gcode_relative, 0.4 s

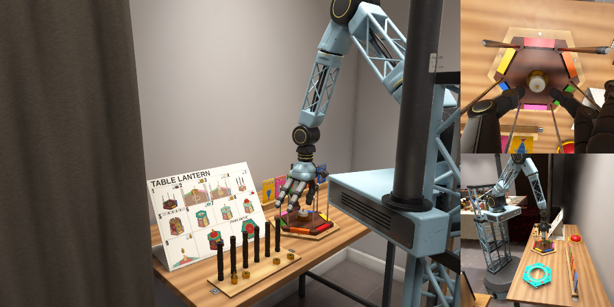R 565 89 899, 1 1 -100, -42 91 0, 47, tips 0 -36 176, 30 123 158, 0 34 178, -30 123 158. Base. Camera -551 699 1377, 94 -26 -21, -27 -96 -2

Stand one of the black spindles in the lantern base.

G91 G1 X0.1 Y0.3 Z66.1 A0.0 B0.0 C0.0 S47.3
M100 (index) 0.0 0.9 -1.0
